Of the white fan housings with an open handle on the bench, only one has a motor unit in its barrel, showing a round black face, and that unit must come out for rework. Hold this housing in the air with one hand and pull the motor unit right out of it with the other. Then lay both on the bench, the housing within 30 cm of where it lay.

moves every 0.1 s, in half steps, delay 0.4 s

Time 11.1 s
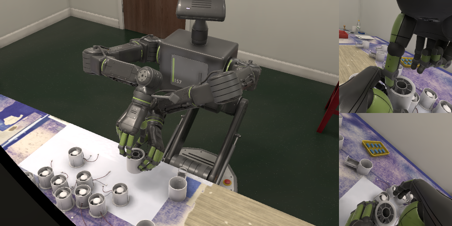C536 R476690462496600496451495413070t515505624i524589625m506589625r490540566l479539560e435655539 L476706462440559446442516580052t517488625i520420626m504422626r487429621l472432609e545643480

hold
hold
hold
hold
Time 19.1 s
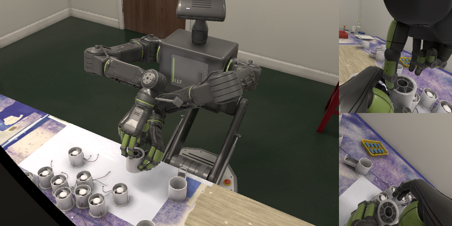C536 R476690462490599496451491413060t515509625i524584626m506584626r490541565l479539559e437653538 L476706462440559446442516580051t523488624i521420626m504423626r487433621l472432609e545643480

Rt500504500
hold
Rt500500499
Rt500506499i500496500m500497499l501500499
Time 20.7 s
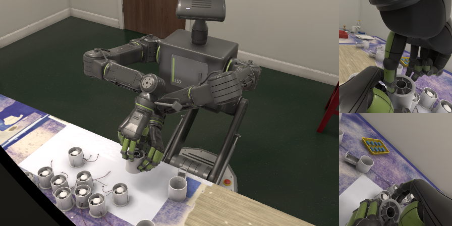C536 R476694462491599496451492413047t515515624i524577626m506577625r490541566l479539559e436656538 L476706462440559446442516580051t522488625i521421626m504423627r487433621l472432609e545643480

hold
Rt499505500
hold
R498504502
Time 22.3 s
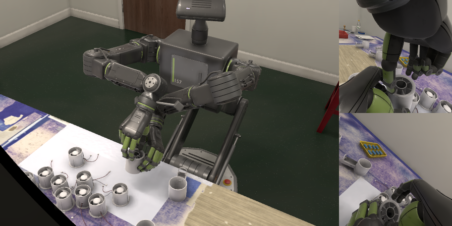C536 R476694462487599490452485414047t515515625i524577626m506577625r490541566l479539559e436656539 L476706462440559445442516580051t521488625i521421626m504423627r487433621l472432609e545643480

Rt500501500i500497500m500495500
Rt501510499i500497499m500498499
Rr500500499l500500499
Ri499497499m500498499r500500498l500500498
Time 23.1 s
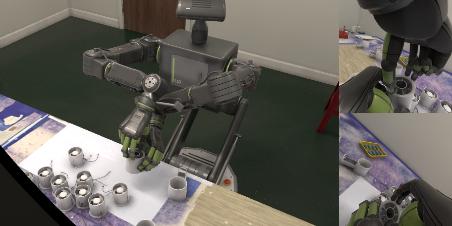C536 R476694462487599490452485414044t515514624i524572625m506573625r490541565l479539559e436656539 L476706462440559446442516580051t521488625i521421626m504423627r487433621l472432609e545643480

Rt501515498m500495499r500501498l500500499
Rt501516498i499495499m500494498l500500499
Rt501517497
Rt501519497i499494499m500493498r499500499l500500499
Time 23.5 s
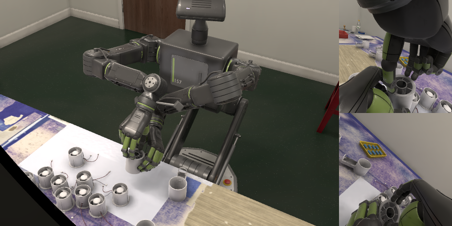C536 R476693462487599490452485414042t515515624i523570625m506573625r490541562l479540556e436656539 L476706462440559446442516580051t521488625i521421626m504423627r487433621l472432609e545643480

Rt501520497
Rt501521496i499493498m500492497
R498504502t501522496
R498502502t502523495i499492498m500491497
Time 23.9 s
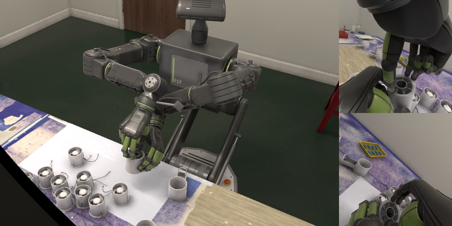C536 R476693462487599490452485414041t515515624i523570625m506573625r490541560l478540555e436656539 L476706462440559446442515580051t521488625i521421626m504423627r487433621l472432609e545643480

Rt502524495i499491498
Rt502526495m500490497
R500502500
Rt502528494i499490498m499489497
hold
R498502502t502530493i499488497m499488496
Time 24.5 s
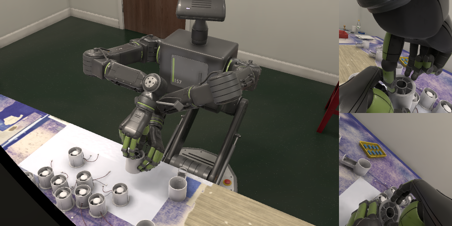C536 R476693462487599490452485414041t515515624i523570625m506573625r490541560l478540555e436656539 L476706462440559446442516580051t521488625i521421626m504423627r487433621l472432609e545643480

Rt502531492m500487495r500501499l501501499
hold
Rt503533491i498487496m500486495
hold
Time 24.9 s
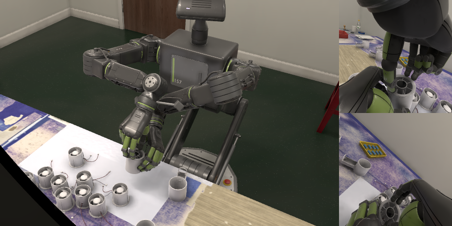C536 R476693462487599490452485414041t515516624i523570625m506573625r490541560l478540555e436656539 L476706462440559446442516580051t521488625i521421626m504423627r487433621l472432609e545643480

R500502500t503535490i498486496m499485495r500500499
hold
Rt503537489i498485496m500484494l500500499
R498500502t504538488i498484496m500483494
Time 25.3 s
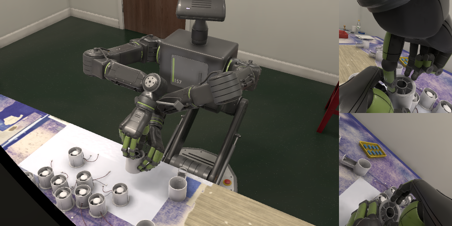C536 R476693462487599490452485414041t515516625i524570625m506573625r490542559l479541554e436656539 L476706462440559446442516580051t521488625i521421626m504423627r487433621l472432609e545643480

hold
R500498502t504540487i498483495m500482493r500500499
R500496500
R500494500t504542485i498482494m499481492r500501499
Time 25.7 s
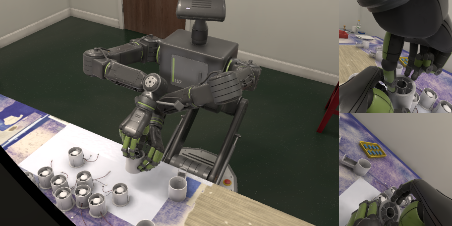C536 R476693462487599490452485414041t515516625i524570625m506573625r490542559l478541553e436656539 L476706462440559446442516580051t522488625i521421626m504423627r487433621l472432609e545643480

R500492500
R500490502t504544484i497481494m499480492l500500499
R500486502
R500484502t505545482i498480493m500479491r500500499
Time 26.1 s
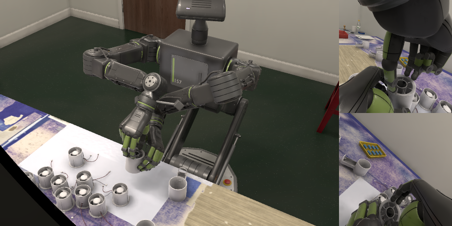C536 R476693462487599490452485414040t515516625i524570625m506573625r490542558l478541553e436655539 L476706462440559445442516580051t522488625i521421626m504423627r487433621l472432609e545643480

Rt505546482i498479493
Rt506547481m500478491
hold
Rt506549479i497478492m499477490l500501499
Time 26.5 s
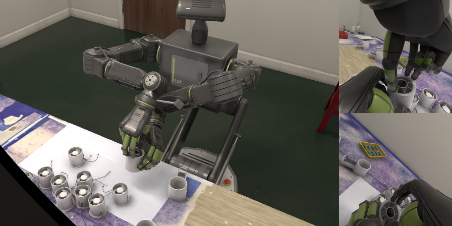C536 R476692462487599490452485414040t514517625i523570625m506573625r490543557l478541552e436655539 L476705462440558445442516580051t523488625i522421626m504424627r487433621l472432609e545643481

hold
hold
R502484502 Lt497445478m500521493r500503500
R502478502
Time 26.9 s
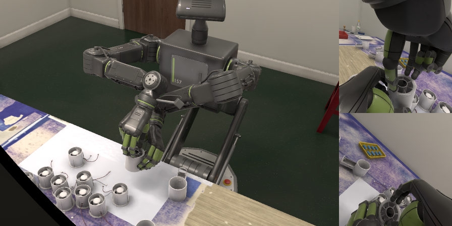C536 R476691462487599490452485414040t515517625i525570625m507573625r490542557l478541552e436655539 L476705462440558445442516580051t524488625i522421626m504424627r487433621l472432609e545642481

R502474504
R502474504
R502478502t506537481i497486494m499484493r500501499 Lt498444478i499536490r501506499l500501500
R504494502t503517491i497484495m499489498
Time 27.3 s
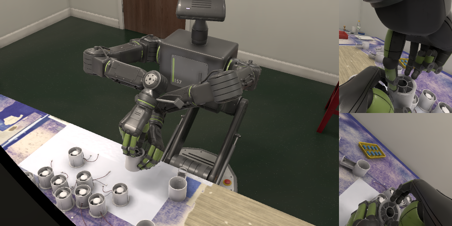C536 R476690462487599490452485414040t515517625i525570625m507573626r490542557l478542551e436654539 L476704462440558445442516580051t524488625i522421626m504424627r487434621l472432609e545642481

R502498502t498483511i501507505m500508508r500497510l501497509
Rt498485510i502506504m501506507r500497510
Rt499489507i503502502m501504505
R500498502t500501502i501497500m501497501
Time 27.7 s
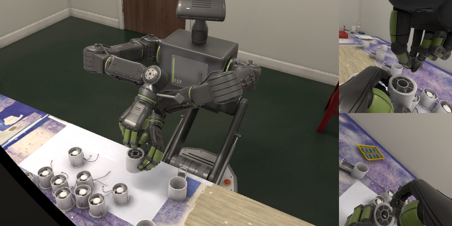C536 R476686462487599489452484414000t517551614i522557621m506553618r490543556l478542551e437652539 L476706462440559446442516580051t523488625i521421626m504424626r487433621l472433609e545643480

Ri500495500m500495500
Rt500505500i500495500m500495500
Ri500495500m500495500
Ri500495500m500497500
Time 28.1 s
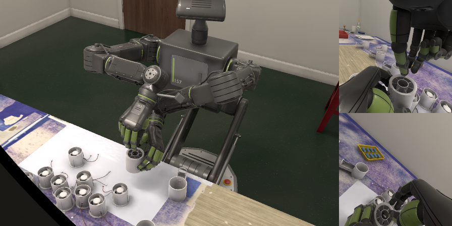C536 R476686462487599489452484414007t515538624i523561625m506558625r490540565l479539559e437652539 L476706462440559446442516580051t523488625i522421626m504424626r487433622l472433609e545643480

Rt500505498i499497499m500497498
Rt502520492i498491496m499490495r500500497l501500497
Rt501511496i499496498m499494497
Rt500503499i500499500m500498499
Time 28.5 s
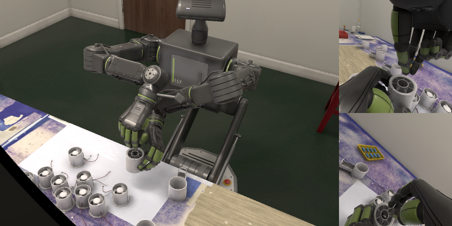C536 R476686462487599489452484414000t515542625i524554625m506552626r490540566l479539560e437652539 L476706462440559446442516580051t523488625i522421626m504424626r487433622l472433609e545643480

R502502502502500498500t500499500i500503501m500501500
R500508502506500496500t500488501i501511501m500512501r500500501l500500501
R500510500508500494500t500477501i501517501m501521501r500500502l500500502
R500512500510500494500t500476500i500520500m500523500
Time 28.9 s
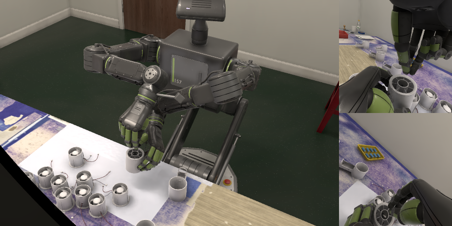C536 R476686462487599489452484414000t515544624i524552625m506551625r490540563l479539557e437652539 L476706462440559446442516580051t523488625i522421626m504424626r487433622l472433609e545643480

R500512500510500494500i499514499r500500502
R498512500510500494500l500500501
R498508502506500496500
R500502502
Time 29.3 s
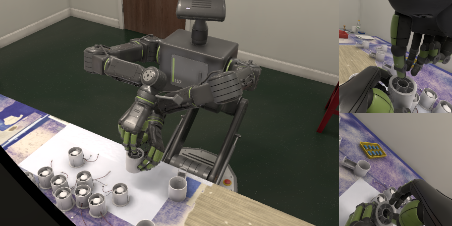C536 R476688462490599494451490413023t515528625i524566626m507567626r490540564l479539558e437653539 L476706462440559446442516580051t523488625i522421626m504424626r487433622l472433609e545643480

Rt500499500
hold
Rt500499500i500501500
R500500502t500497500i500503500m500502500
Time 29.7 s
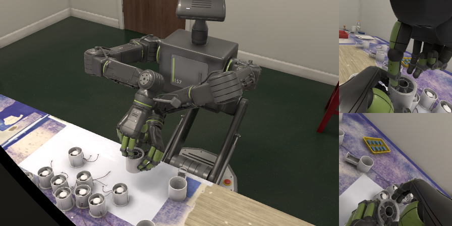C536 R476691462494600500451497413044t515518624i523576625m507577626r490540566l479539559e437654538 L476706462440559446442515580051t523488625i522421626m504424626r487433622l472433609e545643480

R500506502498500500500
R500510502
R500510500
R500512500
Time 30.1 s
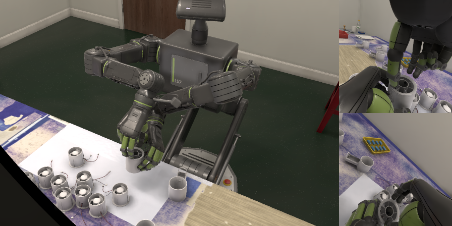C536 R476691462493600500451497413046t515517624i523577625m507577626r490540566l479539560e437654538 L476706462440559446442516580051t523488625i522421626m504424626r487433622l472433609e545643480

R500514502
R500514502
Rt500501500 Lt500443477m501522493r501507498
hold
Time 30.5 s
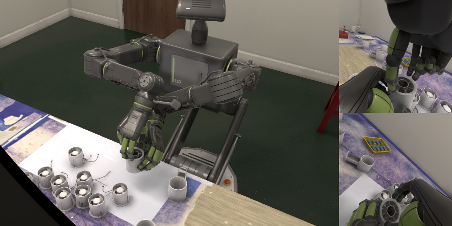C536 R476693462494600499451496413050t515514624i523579625m507579626r490540566l479539560e437655538 L476706462440559446442516580051t523488625i522421626m504424626r487433622l472433609e545643480

Rt500503500
hold
Rt499504500
hold
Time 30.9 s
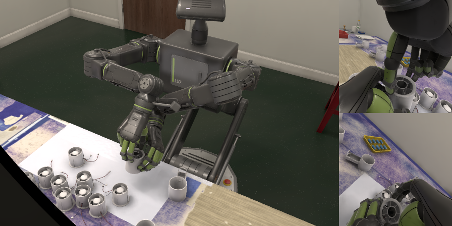C536 R476695462494600499451496413052t515512624i523579625m507579626r490540566l479539560e436656538 L476706462440559446442516580051t521488625i522421626m504424627r487433622l472433609e545643480

Rt499505500
hold
R498504500504500500500
R498506500504500498500t500505500
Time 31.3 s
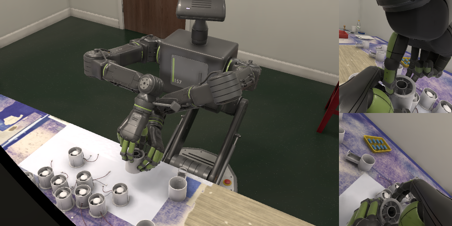C536 R476695462494600499451496413052t515512624i523579625m507579626r490540566l479539560e436656538 L476706462440559445442516580051t521488625i522421626m504424627r487433622l472433609e545643480

Rt500506500
R498504502500500500500 Lt502443477
Rm500500499
hold
